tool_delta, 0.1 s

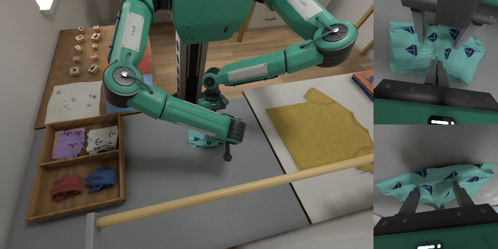R 148 692 372, -11 91 41, -97 -1 -24, 70. L 134 674 429, 10 91 -41, -97 -1 -24, 2. Base. Camera 719, 2 85 52, 100 -3 0

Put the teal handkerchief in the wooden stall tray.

R505500511500500500500 L500500500500500500499
